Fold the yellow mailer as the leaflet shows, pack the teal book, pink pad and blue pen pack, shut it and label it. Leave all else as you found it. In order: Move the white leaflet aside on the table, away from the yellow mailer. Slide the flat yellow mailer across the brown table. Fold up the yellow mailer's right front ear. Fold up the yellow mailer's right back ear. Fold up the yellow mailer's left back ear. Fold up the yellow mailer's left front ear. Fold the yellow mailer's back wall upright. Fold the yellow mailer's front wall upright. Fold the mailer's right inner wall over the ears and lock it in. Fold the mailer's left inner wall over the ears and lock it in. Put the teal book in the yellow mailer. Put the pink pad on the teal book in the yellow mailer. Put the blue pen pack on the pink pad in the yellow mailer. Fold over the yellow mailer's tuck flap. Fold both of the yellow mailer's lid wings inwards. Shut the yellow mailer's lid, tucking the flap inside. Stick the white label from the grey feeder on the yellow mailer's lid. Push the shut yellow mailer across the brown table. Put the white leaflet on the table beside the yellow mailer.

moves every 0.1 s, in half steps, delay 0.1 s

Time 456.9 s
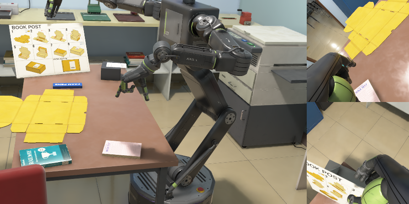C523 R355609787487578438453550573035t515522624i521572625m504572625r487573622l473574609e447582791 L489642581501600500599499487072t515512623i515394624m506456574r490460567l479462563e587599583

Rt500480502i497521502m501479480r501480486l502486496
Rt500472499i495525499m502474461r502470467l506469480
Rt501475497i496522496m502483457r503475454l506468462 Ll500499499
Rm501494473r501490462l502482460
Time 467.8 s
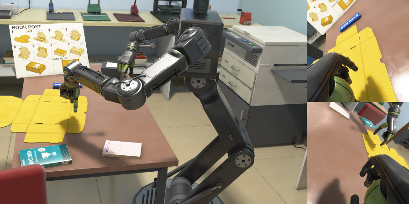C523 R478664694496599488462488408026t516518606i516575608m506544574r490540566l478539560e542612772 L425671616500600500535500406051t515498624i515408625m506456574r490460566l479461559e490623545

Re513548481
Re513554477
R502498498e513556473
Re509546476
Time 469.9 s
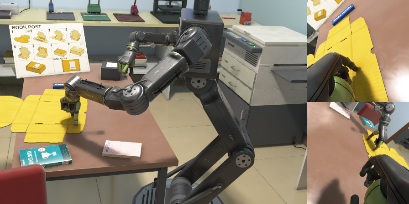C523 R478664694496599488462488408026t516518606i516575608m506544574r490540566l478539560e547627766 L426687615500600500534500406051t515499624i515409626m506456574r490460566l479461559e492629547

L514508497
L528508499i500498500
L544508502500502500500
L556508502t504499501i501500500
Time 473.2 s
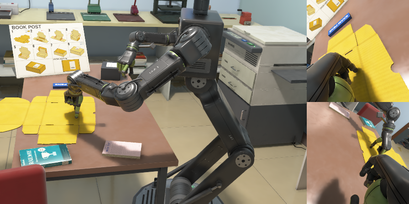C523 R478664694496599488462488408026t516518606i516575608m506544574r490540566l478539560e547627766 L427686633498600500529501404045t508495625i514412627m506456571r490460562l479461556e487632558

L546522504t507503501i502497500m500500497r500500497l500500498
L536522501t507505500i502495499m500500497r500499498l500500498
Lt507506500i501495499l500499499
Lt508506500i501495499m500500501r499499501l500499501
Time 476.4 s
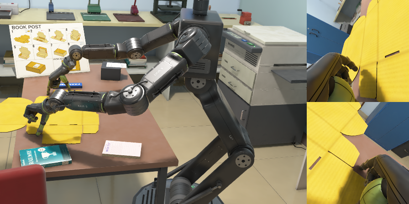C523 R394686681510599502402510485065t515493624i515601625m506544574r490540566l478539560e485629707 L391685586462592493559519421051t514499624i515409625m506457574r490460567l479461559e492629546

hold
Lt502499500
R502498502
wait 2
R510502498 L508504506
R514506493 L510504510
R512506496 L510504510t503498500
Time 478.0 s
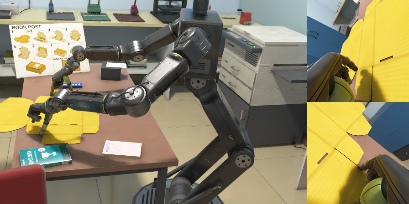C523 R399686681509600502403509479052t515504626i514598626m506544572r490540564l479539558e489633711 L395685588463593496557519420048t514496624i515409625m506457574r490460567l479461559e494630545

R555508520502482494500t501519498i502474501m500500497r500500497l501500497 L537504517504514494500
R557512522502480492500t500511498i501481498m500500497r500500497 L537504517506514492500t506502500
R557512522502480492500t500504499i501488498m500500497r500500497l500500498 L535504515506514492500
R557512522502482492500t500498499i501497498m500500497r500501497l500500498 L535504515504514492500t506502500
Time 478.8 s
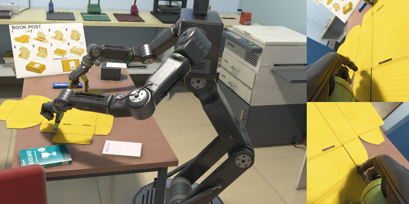C523 R419686688510599506412511454046t515507624i514592623m506543573r490540564l478539559e503641728 L408685594471596507541519411050t515498624i515409625m506457574r490460567l479461559e498630541

R535508513502488494500t501512500i502483502m500500497r500501498l500500498 L524506509504508494500
Rt501516500i502478500r500500497l501500497
Ri502481499m500500497r500500497
Rm500500497r500500497l501501497 Lt505500500
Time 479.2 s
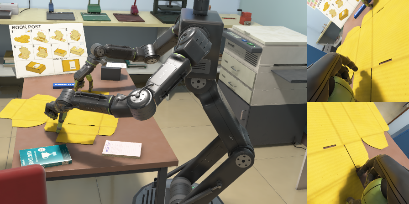C523 R424686690510599507415512448024t516521623i515576624m506544570r490540563l479539557e507642732 L411685595474596510537519409051t515499624i515409625m506457574r490460567l479461559e499630540

Ri501496500m500500497r500500497 L506506502
Rt500499500i501499500m500500497r500500497l500500498
R510508508502496496500t500503499i501495499m500500497r500500497l500500498 L510506506502502498500
R519510519504486496500t502514497i502485497m500500497l500500498 L519506519502506496500
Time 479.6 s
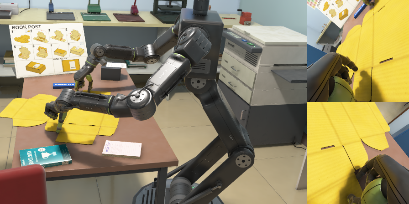C523 R424686690511599507416513447020t516523623i516573623m506544566r490540559l479540554e507642733 L411685596475596510537519409051t515499624i515409625m506457574r490460567l479461559e499630540

R527514533504476496500t501510498i501489498m500500497r500501497l500501498 L527504533504508492500t505499500
R530514539502472496500t501510498i501490498l500501498 L534504539504510492500
R530514539502472496500t499500500i500500501m500501498l500501498 L534504539504510492500
R532518539504472496500t500505498i500495499r499501499l500501499 L532504539506510492500t505497501e496500506
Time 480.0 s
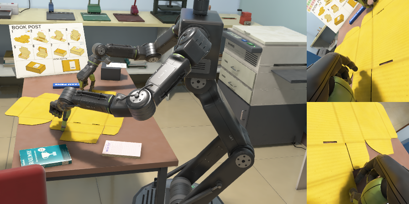C523 R428687696510599510426514435003t518534621i517561621m506544564r491541557l479541552e509641737 L416685601479597512532518407052t516500624i515409625m506457574r490460567l479461559e498631541

R534520541504472496500 L532504539506510490500t504497501e494500508
R534524543504472496500r499502499 L532504539504510490500
R530520541504476496500 L527498535504508492500
R517500533504484494500t499501500i501498500 L513478516t504496500
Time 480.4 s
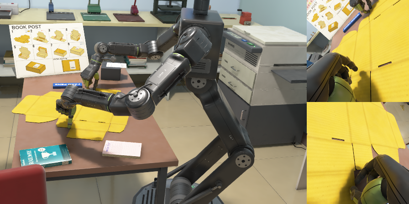C523 R433687702508599513440515421000t519537619i517559620m506545563r490542556l478542551e511639742 L422685608486598515527518405052t516500624i515409625m506457574r490460567l479461559e497630542

R515482521500492496500 L508462502502502498500t502496500
R532474503494494502500 L532464507498504496500t498500500
R560476488490492506500t499495502i499504502m500501499r500501499l500501499 L569480521494504494500t496502500
R579486479488488506500t500497501i500502501 L593490528492504494500
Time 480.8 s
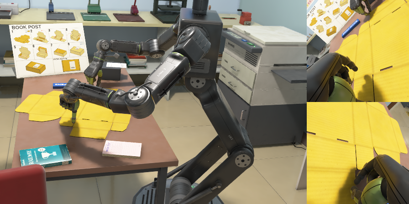C523 R439685705508599512446514417000t518538619i518558620m506545563r490543556l478542551e514637746 L427679611490598515525517405049t518497625i515409625m506457574r490460567l479461559e498629540

R587492476486488507500t498469502i498526498m500499512r500497511l501497509 L601496532490506494500
R589494474484488507500t499477494i499517486 L602500536490506494500t499500500
R589496476484488507500t499487486i499511487 L600502538492506494500
R589496476486486507500t499502486i499504493m500500503 L600500536492506492500
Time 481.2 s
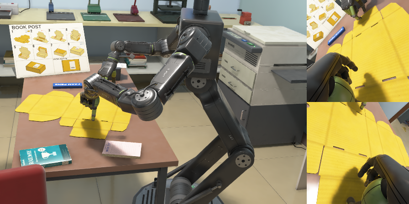C523 R457683700501600502453502412030t516515618i516576612m506544573r490540565l479539559e530638754 L449679617494599508522509403050t515498625i515409625m506457574r490460567l479461559e504627534

R589496474486486507500t499501492i500499498 L604500536490504492500
R587496474484488507500t500501497 L602498536490504494500
R577496477486490507500t500504499i501494498m500500499r500500499l500500499 L589498530492504494500
R545496486492494504500t500502500i500499500m500500499r501500500l501500500 L551498518
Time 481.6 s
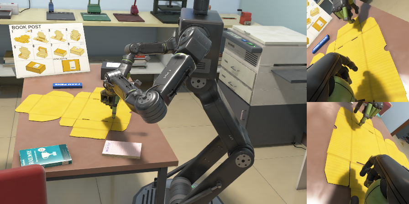C523 R477682694496599490462489408026t516518607i516574607m506544574r490540566l479539559e548634762 L472679625499600500518501402050t515498625i515409625m506457574r490460567l479461559e507630533

R514498495i500501500m501500500l500500501 L516500505
Rm500500501l500500501
hold
Rr499500500
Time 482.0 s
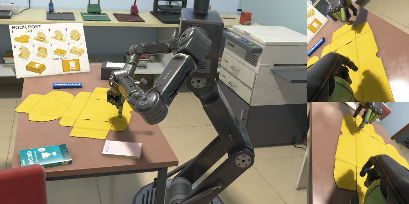C523 R478682693495599489463488408026t516519607i516575608m506543574r491540566l479539560e550633762 L474679626500600500518500402050t515498625i515409625m506457574r490460567l479461559e508630533

hold
hold
L500498500
hold
hold
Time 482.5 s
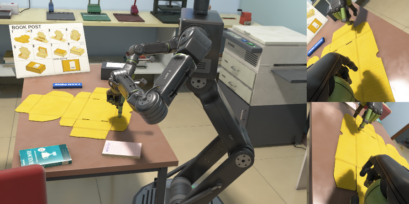C523 R478682693495599489463488408026t516519607i516575608m506544575r490540566l479539560e550633762 L474679626500600500518500402050t515498625i515409625m506457574r490460567l479461559e507630533

R504522494500498500500 L506520498
R506544490 L510540498
R504544488 L510542498
R502528490 L506532498
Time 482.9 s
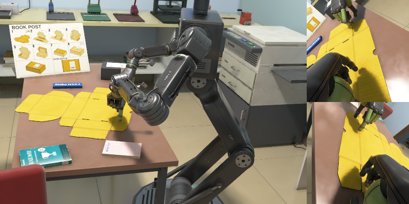C523 R479688692496599489464488408026t516519607i516575608m506544575r490540566l479539560e550636760 L475684626500600500518500402050t515498625i515409625m506457574r490460567l479461559e509631533

R502514496 L502524498
L502526498i500499500
L502528496
Li500497500
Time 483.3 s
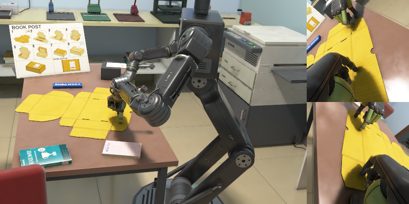C523 R479690691495599489464488408025t515519606i516575608m506544575r490540566l479539560e550637759 L475686627499600501518501402052t515501624i515411625m506457574r490460567l479461559e510633534

Rt502499500 L502528494t500496500i500496500
hold
R498502498 Lt500495500i500495500
R498502490t502499501
R497504484502500498500 Lt500495501i500495500
R497504480504500498500 Li500494500
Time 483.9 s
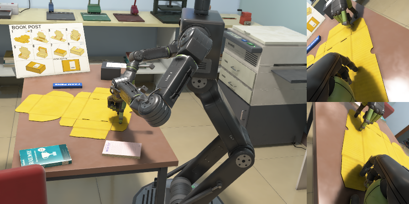C523 R479690690495599489464488408026t516519606i516575608m506544575r490540566l479539560e550638758 L475686626499600501518501402051t515500624i515410625m506457574r490460567l479461559e510633534

R497504480 Lt500494501
R499500484488500502500
R502496490474500507500 Li500493500
R502492494468500511500
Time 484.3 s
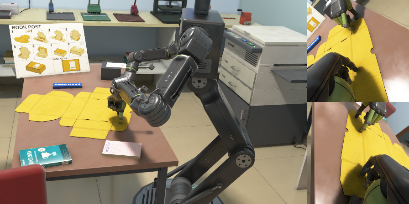C523 R479690687495599489464488408028t516517607i516575608m506544575r490540566l479539560e549640757 L475686626499600501518501402051t515500624i515410626m506457574r490460567l479461559e510633534

R500490494466500511500 Lt499493501i500492499
R500484492466500511500t502502499 Lt500493501i500493499
R500476490468500511500t502503498 Lt500488501i500503500m500500498r500500498l500499499
R497470486476500507500t503504498 Lt501481500i501512500m500500497r500500497l500500498
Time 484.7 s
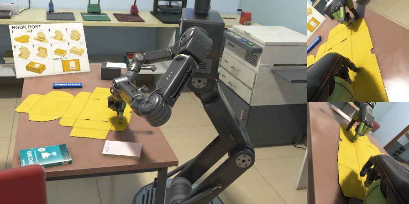C523 R479687687487594467466465413029t515515608i516575608m506544575r490540566l479539560e555639758 L475686626499600501518502402051t515500624i515411626m506457574r490460567l479461559e510632534

R497466480t503505498 Lt501477500i501515500m500500497l501500497
R497464470498502500500t503506498 Lt501479500i501513500m500500497r500500497l501500497
R496464460504502498500 Lt501486501i501509500m500500497r500500497
R496468452510500496500t502505498 Lt501494500i501503500m500500497r500500497l500500498
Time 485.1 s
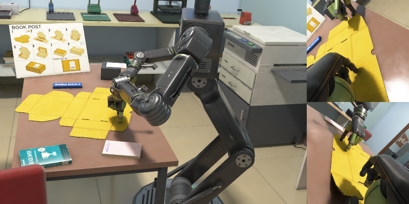C523 R479680685483590459467456416028t516517607i516575608m506544575r490540566l479539560e557638758 L475686627498600501518501402043t514494625i514415626m506456571r490460563l479461556e510633534

R496474446512502494500t500503499i500499500 Lt501496500i501500500m500500497r500500497l500500498
R496484440510506494500t499502500i500496499m500500499r500500499l500500499 Lt501497500i501498500m500500497l500499498
R495494438508510494500t499502501i501494499m500500497r500500497l501500497 Lt501499500i501497500r499499499l500499499
R494508440508514496500t500503501i501493498 Lt501500500i501496500m500500501l500499501
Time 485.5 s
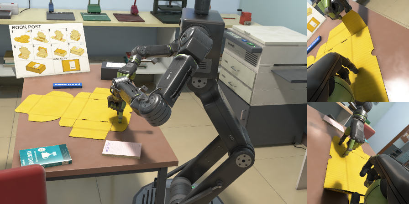C523 R478673677486593467465464413021t517522604i516574607m506544574r490540566l478539560e550638759 L475686627498600501518501402044t514495624i514415626m506456567r491460560l479461554e510633534

R492522442506518498500t500503501i501494499m500500497r500500497l501500497 Lm500500502r500499502l500500502
R492532450502520498500t500502501i501495499m500500497r500501498 Lt501499499m500500503l500500502
R496528456500522500500t501505500i501495500m500500497r500501498l500501498 Li500496500m500500503r500500502l500501502
R499536462500522500500t500502501i500499501m500500497r500501498 Lm500500503r500500502l500501502
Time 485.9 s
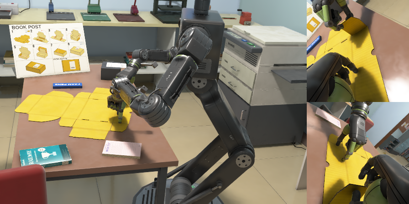C523 R477676665485595473454469417012t517527605i518566606m506544570r490540562l479539556e548647750 L475686627498600501518502402044t514495624i515414625m506456568r490459561l479460555e510633534

R497540468502522500500i500499501m500500499r500501499
R495544478504522498500t501502500i500498500 Lt501500500m500500502r500500502l501500502
R495544486504520498500t501503500i500496499m500500501
R496528494502512498500t501503501i500494498
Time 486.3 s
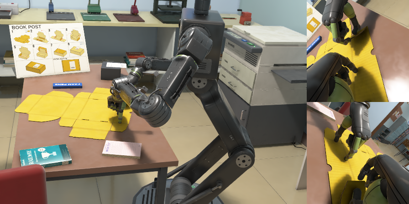C523 R477684658482596477441471425008t516531604i518565608m506544568r490541561l479540555e554655738 L475686626498600502518502402044t514494623i514413625m506457571r490459563l479461557e510633534

R494508500t502501503i500494497
R492482508i501493496r500500501l500500501 Lm500500501
R493458516500498502500t503501502
R491444522500494502500t503500502i501496497m500500502r500500502 Lr500501501
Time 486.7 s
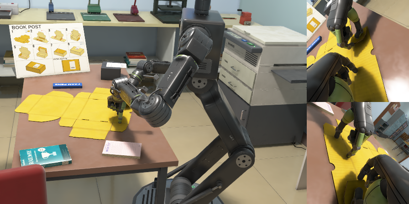C523 R477686658483596479437473427007t515532604i517565610m506544569r490541561l479540555e555657735 L475686626498600502518502402044t514494623i514413625m506457572r490459564l479461558e510633534

R491440524502492500500t501496502i500502499m500500504r500500502l500500502
R485436525504490496500t500493503i499506500m500500502r500499503
R477438527506488494500t500493501i499507501m500500502r500499503l500500502
R467446533506486494500t499494501i499506501m500500502r500500502
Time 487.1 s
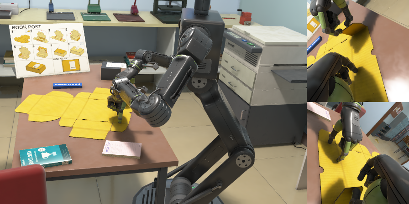C523 R476673663484597480441475423010t517529606i518565607m506544572r490541564l478540557e548653741 L475686626498600502518502402044t514494623i514414625m506457573r490460565l479461558e510633534

R460460546506486496500t499495500i499505500
R450480562506486496500r500500501l501499501
R447500576506486496500t500497500i500503500m500500501e473466533
R451514584504488496500t500498499e489470528 Le496502502
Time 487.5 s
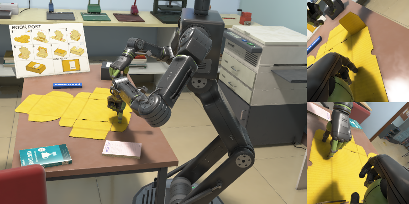C523 R468665672489598483449480417020t517522607i517572608m506544574r490540566l478540559e536645749 L475686626498600502518502402044t514494623i514414625m506457573r490460565l479461558e510633534

R460524590504488498500i500502500e499472528 L502524496
R470532593504488498500 L500504496496500496500
R480538593504490498500t500498500 L490482496
R484540593506490498500 L460474502t501502501i501497500
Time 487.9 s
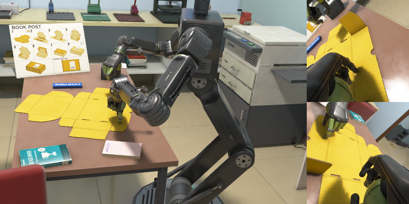C523 R459670694493599486457484411023t517520606i517574608m506543574r490540566l479539559e536638756 L475686626500600501518501402045t515494623i514412625m506457573r490460565l479461558e508631533

R488542591506490498500i500501500 L430478505t500504501i500497500m500500501r500500501l500500501
R491544574504492500500 L412490506i500498500
R494546554504494500500 L410500506
R497550526 L440516502
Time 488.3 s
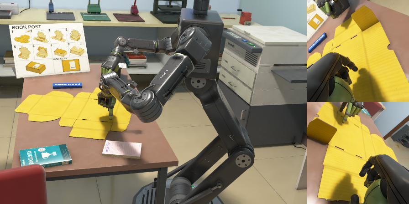C523 R456679710495599488462487408025t517519606i517575608m506543574r490540566l479539559e537636758 L462683627500600500518500402050t515498624i515409625m506457574r490460566l479461559e502631538

R500548502 L474528501
R504540492 L496532498
R504528492 L502526498
R500516496 L504528494
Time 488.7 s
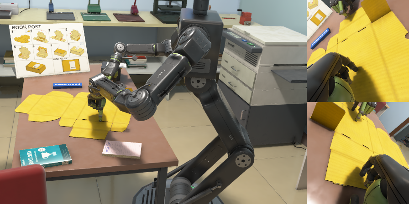C523 R456689713496599489463488408025t517519606i517575608m506543574r490540566l479539559e537639756 L453686628500600501518501402050t515498624i515410625m506457574r490460566l479461559e499632542

L504528494t501500501i500497500
R498504498
Rt499500501
Li500496500
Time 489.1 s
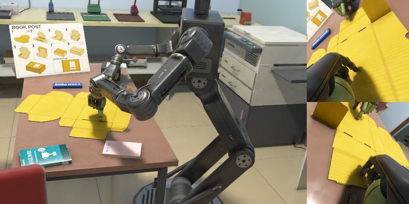C523 R456690713495599489463488408025t517519606i517575608m506543574r490540566l479539559e536640755 L453686628499600501518501402050t515499624i515411625m506457574r490460566l479461559e498632543

R498504490 Lt501499500i499495500
R495504482502498498500t499499501
R495504478 Li499494499
R497504478502500498500
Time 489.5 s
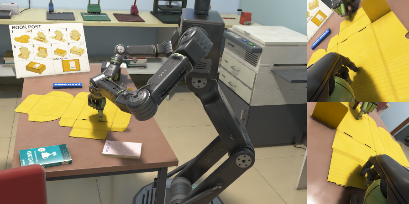C523 R456691711495599490463489408026t516519606i517575608m506543574r490540566l479539559e536640755 L453686628499600501518501402049t515498624i515410626m506457574r490460566l479461559e498632543

R497506478 Li499494499
R497504478
R499502484488500502500 Li499493500
R500496490476500509500t501500500
